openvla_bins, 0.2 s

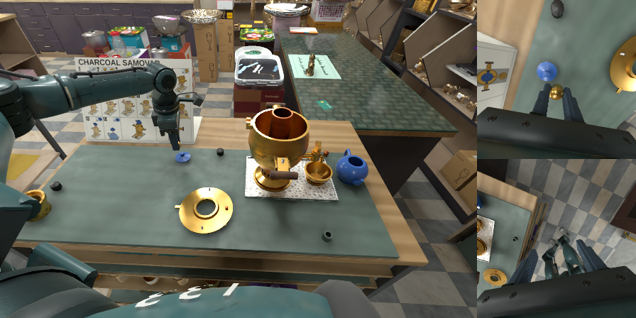R 386 108 223, 0 72 69, 53 59 -61, 72. L -194 -49 678, -2 71 70, 15 70 -70, 24. Base. Head 23 44. Camera 544, 0 -72 -70

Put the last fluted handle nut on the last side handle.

128 128 128 128 128 128 166 157 126 104 130 80 80 44 128 128 128 128 128
